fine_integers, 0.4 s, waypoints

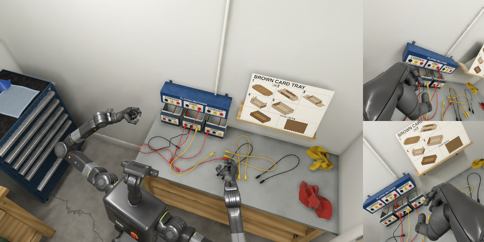R 423 -261 372, 31 85 -42, 94 -35 -1, 9, tips 17 29 106, 18 64 108, 6 43 74, -10 40 66, -22 39 59. L 422 265 372, 30 -85 -42, -94 -34 0, 10, tips 18 -29 106, 18 -65 108, 6 -43 74, -10 -40 66, -21 -39 60. Base. Camera -209 -449 1602, 49 33 -81, 55 -83 -1
42306,-26055,37156,-18284,-12684,-11637,946,1738,2949,10647,1752,6442,10796,627,4347,7407,-1005,3996,6590,-2174,3872,5940,42206,26470,37153,18233,-12813,11572,994,1777,-2903,10645,1752,-6476,10770,640,-4318,7401,-976,-3996,6643,-2127,-3950,5983,0,0,0

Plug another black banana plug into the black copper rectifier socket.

42332,-26085,37141,-18296,-12702,-11631,942,1740,2942,10648,1774,6484,10761,624,4351,7420,-1009,3991,6581,-2150,3867,5944,47683,23562,23612,19291,-15351,8693,1002,1775,-2898,10645,1759,-6494,10756,634,-4342,7479,-982,-4039,6631,-2111,-3948,6019,-5,18,-1
